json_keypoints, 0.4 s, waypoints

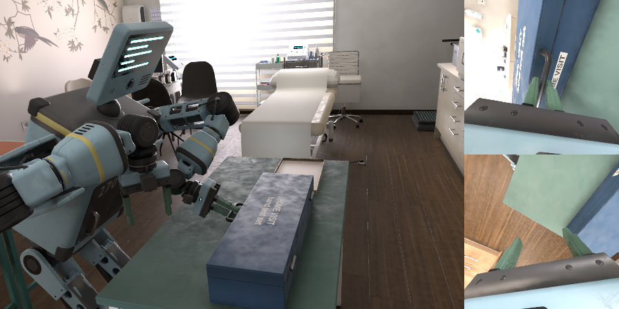R 382 -268 229, 0 0 -100, 71 70 0, 81. L 490 32 94, 90 0 -43, -43 1 -90, 15. Base. Camera 850 -1016 654, -30 90 -32, 95 30 -7
{"right": {"points": [381.8, -267.7, 348.8, 345.8, -303.3, 228.8, 417.7, -232.2, 228.7]}, "left": {"points": [382.1, 31.7, 145.6, 482.9, 31.9, 78.2, 497.9, 31.4, 109.5]}, "base": [0.0, 0.0, 0.000]}

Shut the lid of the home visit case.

{"right": {"points": [382.1, -267.5, 348.8, 345.8, -303.3, 229.0, 417.8, -232.2, 228.6]}, "left": {"points": [382.3, 31.6, 146.0, 481.6, 32.0, 75.7, 499.3, 31.3, 112.4]}}
